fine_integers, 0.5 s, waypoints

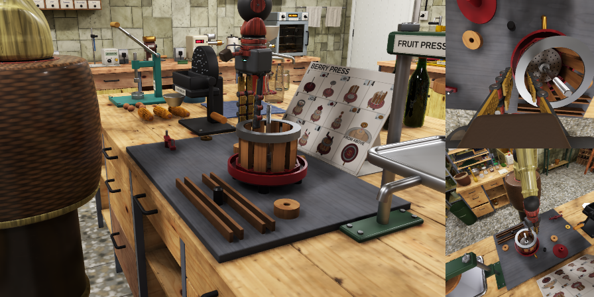R 528 -247 984, -1 1 -100, 0 -100 -1, 32. Base. Camera -98 -1048 1234, 53 79 -31, 83 -56 0
52785,-24673,98432,-31340,57,138,3168,0,0,0

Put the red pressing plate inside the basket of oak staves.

53650,-24123,101944,-31389,57,59,4569,-6,-8,1
